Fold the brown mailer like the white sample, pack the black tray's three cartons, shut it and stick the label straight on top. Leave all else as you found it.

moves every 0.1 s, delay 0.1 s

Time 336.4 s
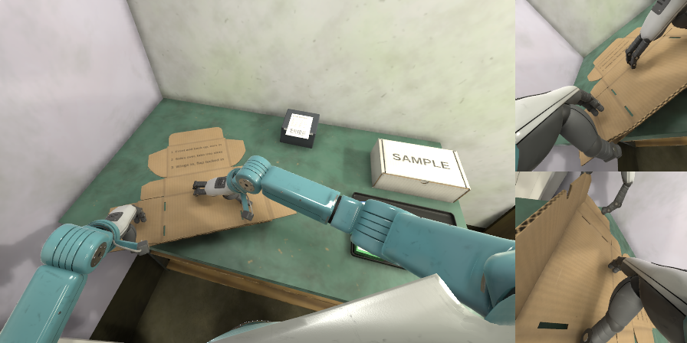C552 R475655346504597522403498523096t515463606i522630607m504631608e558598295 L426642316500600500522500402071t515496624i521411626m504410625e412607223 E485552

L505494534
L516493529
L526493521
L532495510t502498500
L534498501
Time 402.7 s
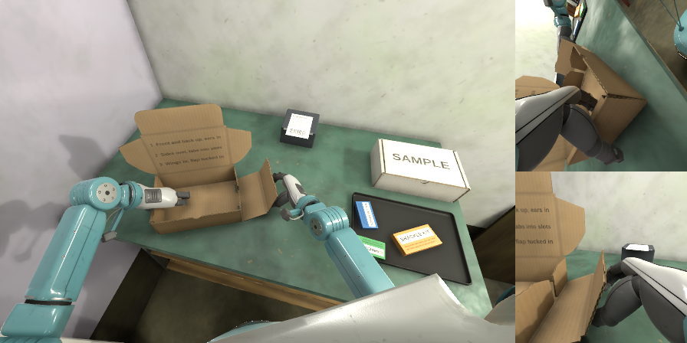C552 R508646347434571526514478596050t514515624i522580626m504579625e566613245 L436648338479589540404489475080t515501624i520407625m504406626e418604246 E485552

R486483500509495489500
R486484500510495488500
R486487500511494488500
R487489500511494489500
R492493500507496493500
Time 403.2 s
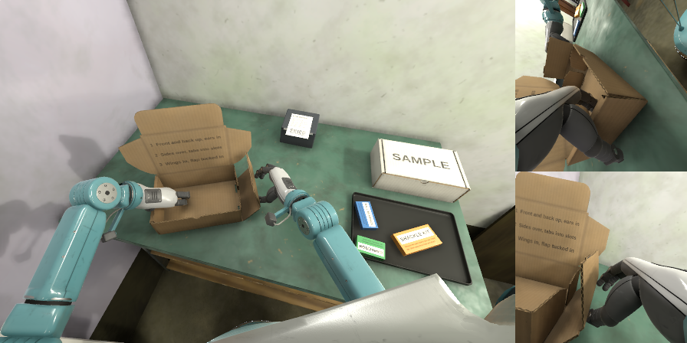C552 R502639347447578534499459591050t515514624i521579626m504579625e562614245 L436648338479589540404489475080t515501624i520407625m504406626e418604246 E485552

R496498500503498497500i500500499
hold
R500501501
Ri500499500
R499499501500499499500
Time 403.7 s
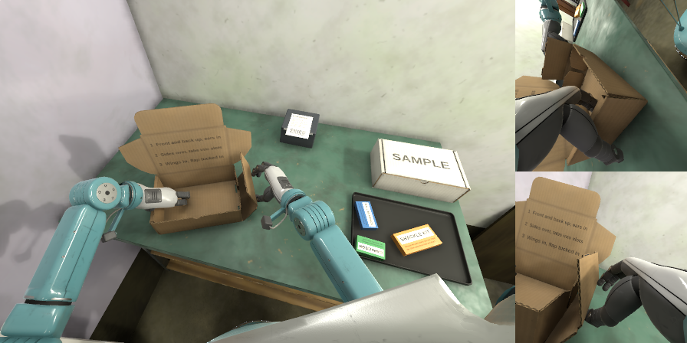C552 R501638347448578535496457590050t515514624i521580625m504579625e562614245 L436648338479589540404489475080t515501624i520407625m504406626e418604246 E485552

R493495500502496493500
R486490500505492487500
R483490500506490485500e504500517
R484492501505490485500i501499501e507499521
R486495501505488486500e511498524
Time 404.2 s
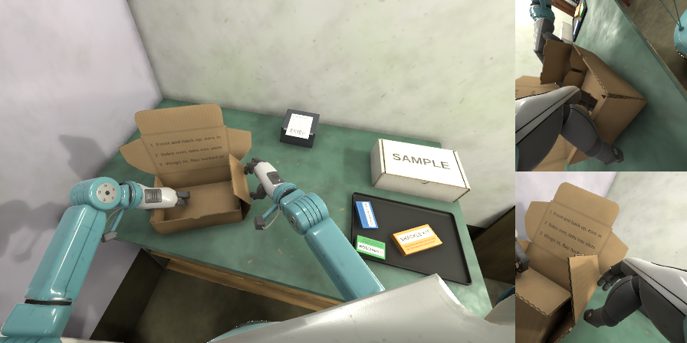C552 R496634347461585536475453585050t515514624i521579625m504579625e564614251 L436648338479589540404489475080t515501624i520407625m504406626e418604246 E485552

R486497501504486488500
R487499501504485488500
R488499501504484489500
R490500501504483490500
R490501501503483492500
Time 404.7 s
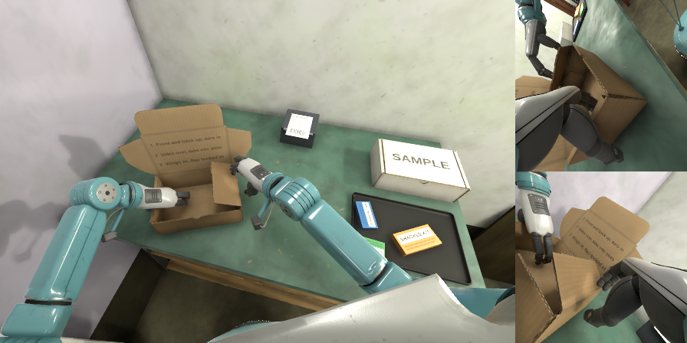C552 R490633347470589534444455569050t515514624i521579626m504579625e572611267 L436648338479589540404489475080t515501624i520407625m504406626e418604246 E485552

R491501502503483492500i501500499
R492502502503483492500
R493502502504483492500
R494502502504482493500
R494501502505482494500
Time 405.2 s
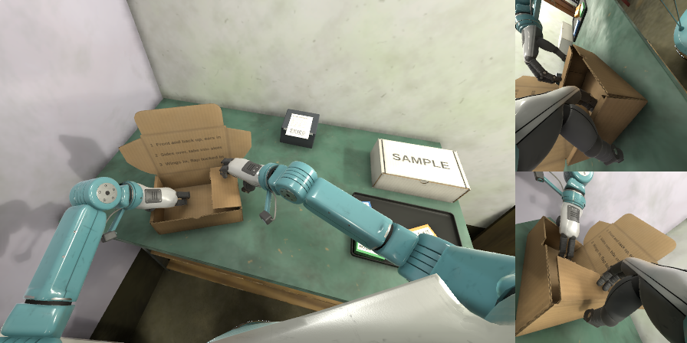C552 R486633347473591531420461545050t515514624i522579625m504579625e579602284 L436648338479589540404489475080t515501624i520406625m504406626e418604246 E485552

R495502502506483495500
R495502502506483495500
R495502502506482495500
R496503502506482495500i499500501
R498504502507483496500
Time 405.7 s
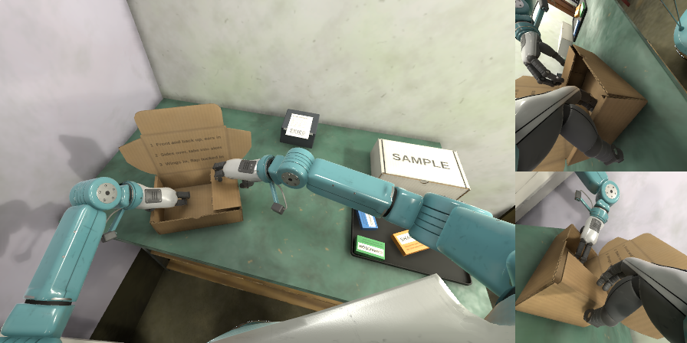C552 R483634348471590533407466512050t515514624i522579625m504579625e583591298 L436648338479589540404489475080t515501624i520407625m504406626e418604246 E485552

R499503502510485498500
R499504501512486500500
R499505500514486501500
R500505502514488500500e502493506
R500506502513490498500
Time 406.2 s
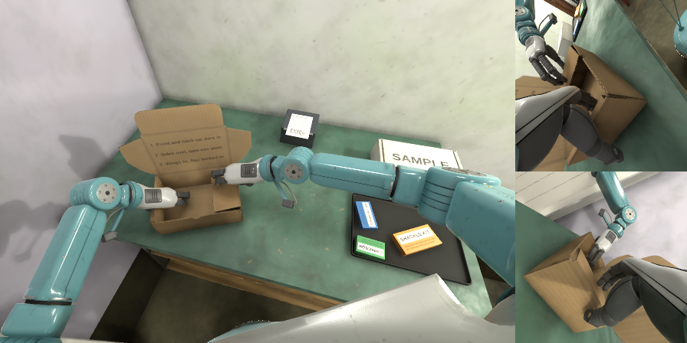C552 R483635349463581544407468481051t515514624i521580626m504579625e585584304 L436648338479589540404489475080t515501624i520407625m504406626e418604246 E485552

R499508501512493496500
R498509500509498493500i501499499
R497510500506502491500e491516489
R497512501506505490500
R497517501507507487500
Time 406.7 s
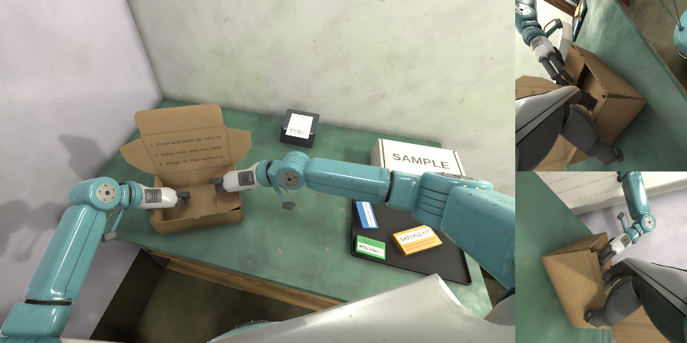C552 R482640349471578556405484474050t515514624i521579625m504579625e581589301 L436648338479589540404489475080t515501624i520406625m504406626e418604246 E485552

R497519502507508486500
R499512502505506491500
R500504502
Ri500498501
hold
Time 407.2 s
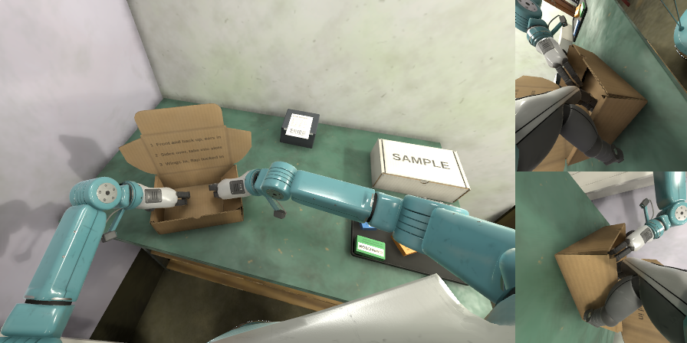C552 R482645350486577563402498481051t515514624i522581625m504579625e576595296 L436648338479589540404489475080t515501624i520407625m504406626e418604246 E485552

hold
Re497507492
Ri500497500e493514484
Re490517480
Re488517479
Ri499497499e486516478
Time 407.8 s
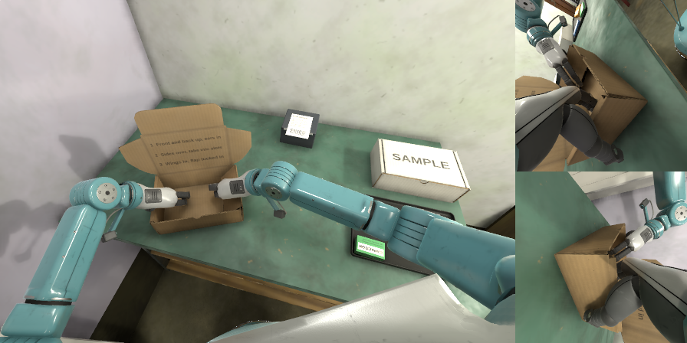C552 R482645350486577563402497481051t515514624i522580626m504579625e572601289 L436648338479589540404489475080t515501624i520406625m504406626e418604246 E485552

Re486514480
hold
hold
hold
R500501501t499500500
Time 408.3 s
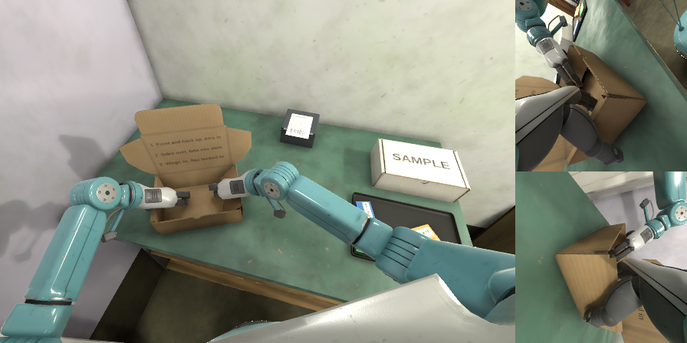C552 R482645350486577563402498481051t515514624i521580625m504579625e569605284 L436648338479589540404489475080t515501624i520406625m504406626e418604246 E485552

Ri500496500
R500502501i500499500m500496500
R501505501i501500500m500495500
R501507502t501500500
R501507502m500495500
R501504502500500501500t501508500i499495500m500498500
R501502501t501520497i499488499m500495499
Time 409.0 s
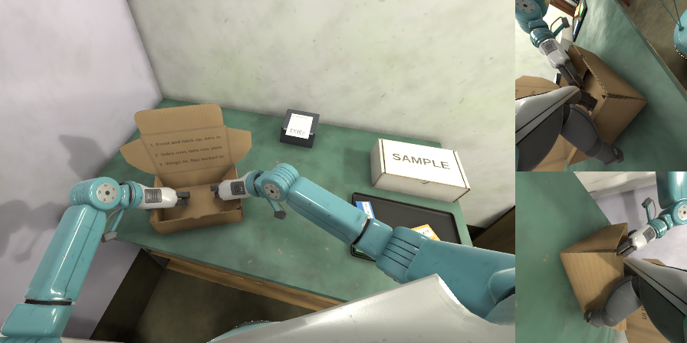C552 R482646350486577563402497481048t515514624i522580625m504574625e569605284 L436648338479589540404489475080t515501624i520406625m504406626e418604246 E485552

R502501501t502530493i499481497m500492498
R503501502500499501500i499483496m500491497
R502499501t502525492i499481495m500490497
R501499500t502523493i500483496m500492499
R501499500t502522493m500493499
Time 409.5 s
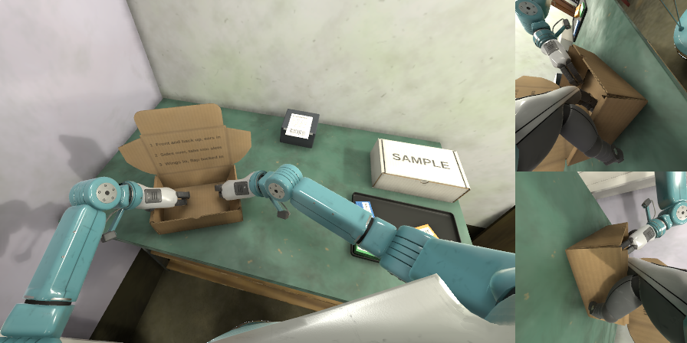C552 R484647350484576563402496480021t515530623i520568624m504565623e571604284 L436648338479589540404489475080t515501624i520407625m504406626e418604245 E485552

R501499500500499501500t502522493i500484496m500493499
R501499500500499502500t502523492i499483495m500491498
R502498501500499502500
R503498501499498502500m500491497
R503498501499497502500t502514496i499489497m500493498
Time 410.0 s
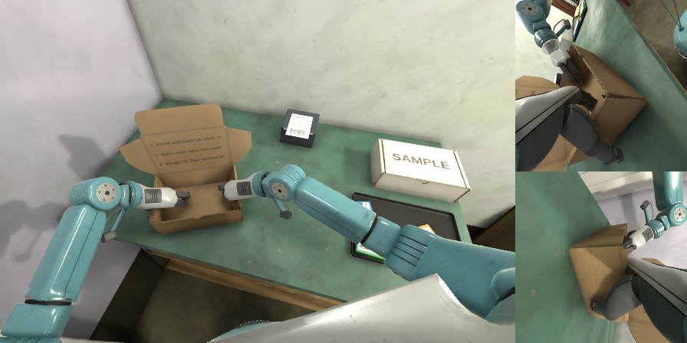C552 R486647350482576562402494479014t514534623i521563624m504562624e573603285 L436648338479589540404489475080t515501624i520406625m504406626e418604245 E485552

R504499501500497503500
R504499501500498504500t502517495i499487496m501492497
R505499502499498504500t502520493i500485495m501491496
R504499502499497503500t502522491i500484494m501490495
R503499502500497503500
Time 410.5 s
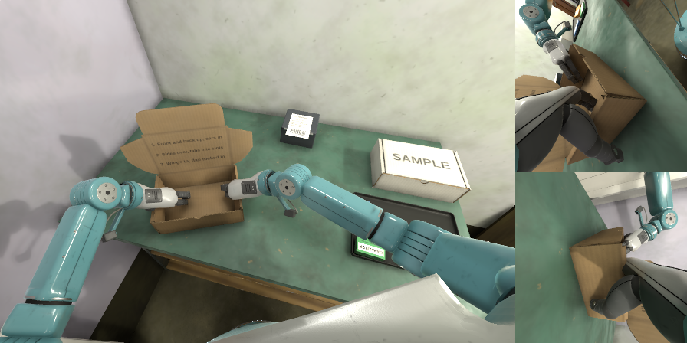C552 R487647351475576560404488474013t515535623i521563625m504561625e577601286 L437648338479589540404489475081t515501624i520404625m504406626e418604245 E485552

Rt502524490i498482493m500487494
Rm500487495
hold
hold
hold
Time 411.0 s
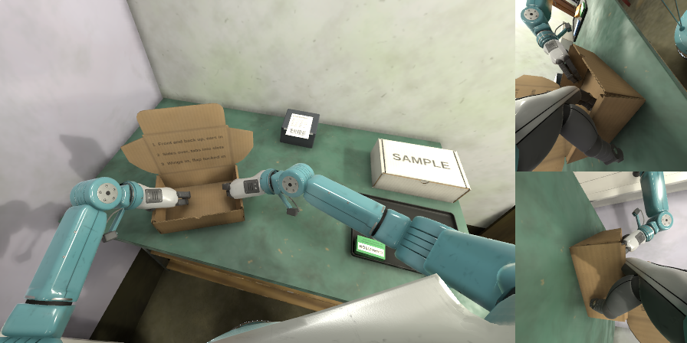C552 R487647351473576559405487473011t515535623i520561624m504560625e577601287 L437648338479589540404489475081t515501624i520404625m504406626e418604245 E485552

hold
hold
Rt501524490i500484494m501488494
hold
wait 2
R502499500500498502500
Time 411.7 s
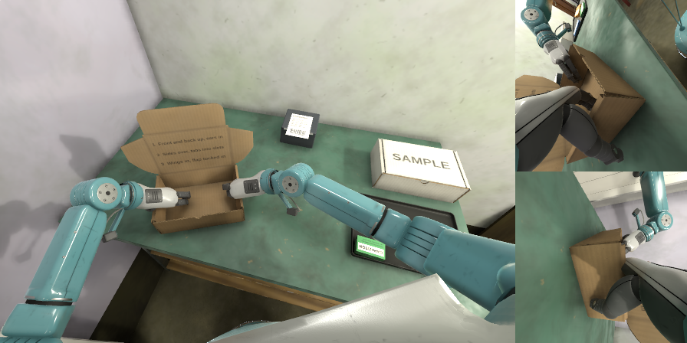C552 R487647351473576559405487473011t515535623i521561625m505560625e577601287 L437648338479589540404489475081t515501624i520404625m504406626e418604245 E485552

R502499501500497503500
R502499501500496504500
R502499501500496505500
R502499500501496505500
R502499500501497504500t500524490i500485494m500488493
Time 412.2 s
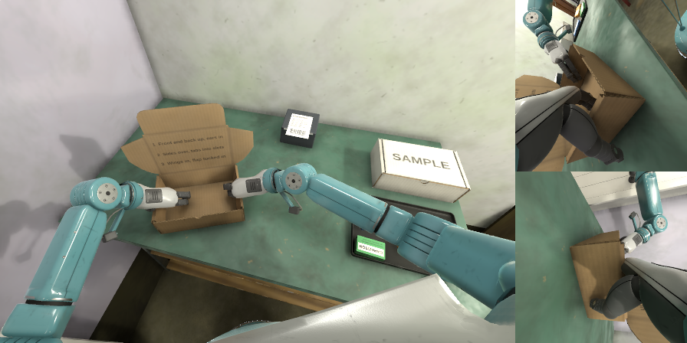C552 R487647351467575557407482469011t515535623i521561625m505559625e579600288 L437648338479589540404489475081t515501624i520403625m504406626e418604245 E485552

R501500500501497503500
R501500501501498502500
hold
R501500500
hold
R501501500501500499500
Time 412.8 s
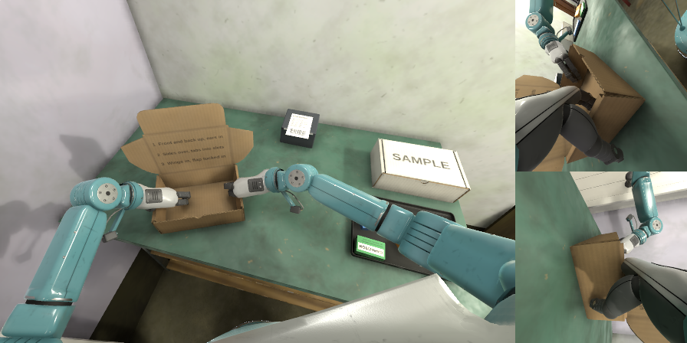C552 R487647351464575556408480468010t515534623i522560625m504559625e579599289 L437648338479589541404489474081t515501624i520403625m504406626e418604245 E485552

R501502500502502497500t499523491i499486495m501487493
R501503499502503496500
R500504499502503496500
R499505499502503496500t500523491i498486495m500486493
R499505499502504496500
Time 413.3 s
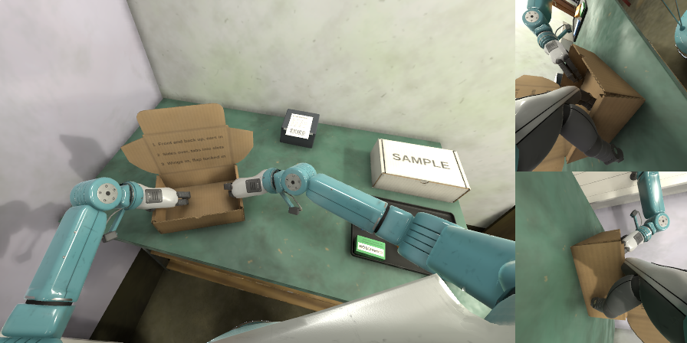C552 R488647351472576558405486473005t514538623i522557624m505557624e578600288 L436648338479589541404489474081t515501624i520404625m504406626e418604245 E485552

R498505499502504495500
R498505500503504495500m502486492
R499505500503504496500
R500504500502503497500
hold
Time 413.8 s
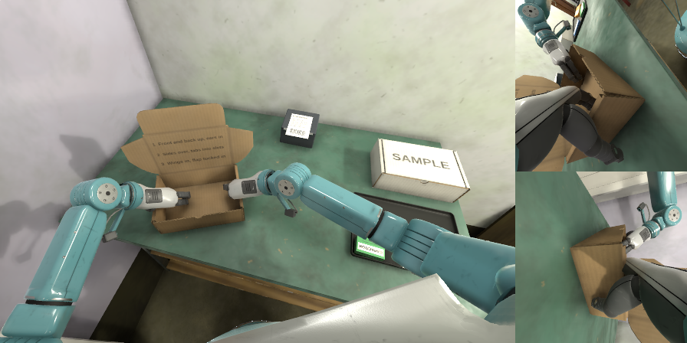C552 R487647351481577561403493479003t513537623i520556624m506556623e575603285 L436648338479589541404489474081t515501624i520403625m504406626e418604246 E485552

hold
hold
R500506500500499501500t501517493i500493497m499489494
R499507500500498502500t501514495i500495498
R500512500500498502500t500512496i500497499m499491496
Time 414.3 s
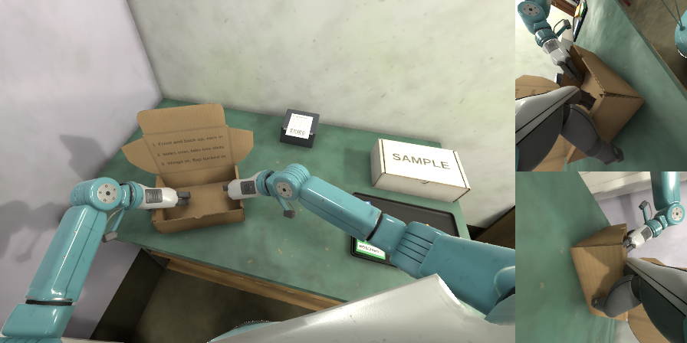C552 R487647351481576562403493479004t513537623i521555624m505556623e575602286 L436648338479589541404489474081t515501624i520403625m504406626e418604246 E485552

R500516500t500511497i500499500m499493497
R501519500t503513496i500497499m499498500
R501520500t504512496
Ri500498499
R501519500t504512496
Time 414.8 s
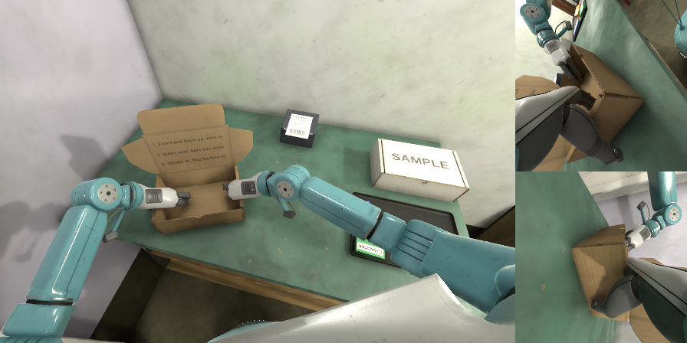C552 R487649352480577561403491479005t512535624i521555623m504555624e575602287 L436648339479589541404489474081t515501624i519403625m504406626e418604246 E485552

Rt504511497i500499499
Rm500498500
Ri500499500
hold
hold
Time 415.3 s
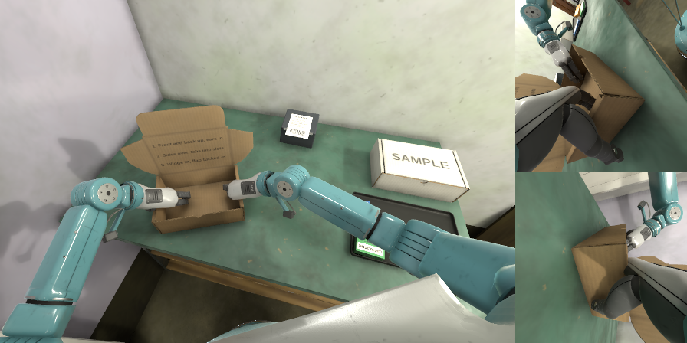C552 R487649352480577561403491479006t512534624i521555623m504555624e575602287 L436648339479589541404489474081t515501624i519403625m504406626e418604246 E485552

R501513500502499498500t503507499i500499500m500499500
R501509500502501496500t501502500i500500499m500499500
R501505500503502495500t500499500i500501500m500501500
R501501500503502496500t500498500i500501500m500501500
R501499501503502497500t500497500i500502500m500502500
